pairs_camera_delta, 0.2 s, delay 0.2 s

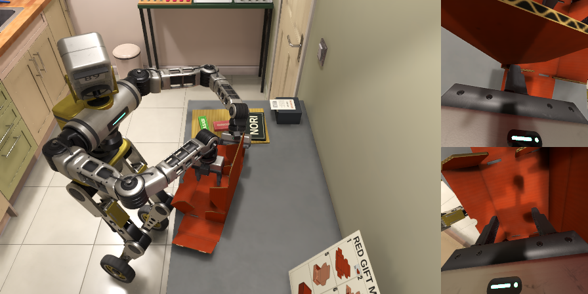R -44 122 1239, 1 70 72, 96 19 -19, 68. L 53 65 1302, -8 96 26, -96 -15 25, 0. Base. Camera 1053, 0 -70 -71

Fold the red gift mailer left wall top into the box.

R: position x=-43 y=+11 z=-60 rotation rx=+0.9 ry=+0.5 rz=+0.2 | L: position x=+0 y=+5 z=+6 rotation rx=+1.0 ry=-0.2 rz=+0.2 | base forward=+0 left=+0 turn_left=+0.0
